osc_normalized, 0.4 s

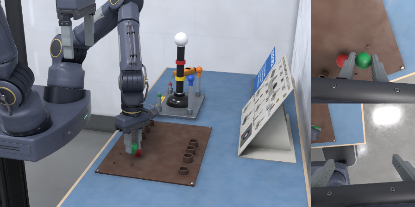R 366 -376 1228, 0 0 -100, 0 -100 0, 110. L 405 -94 826, 0 0 -100, -52 -86 0, 28. Base. Camera 774 -1291 1482, -22 90 -37, 97 24 1

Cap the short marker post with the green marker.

[-0.001, 0.002, 0.001, 0.000, 0.000, 0.000, -1.00, 0.000, 0.054, 0.033, 0.000, 0.000, 0.000, 0.67, 0.000, 0.000, 0.000]
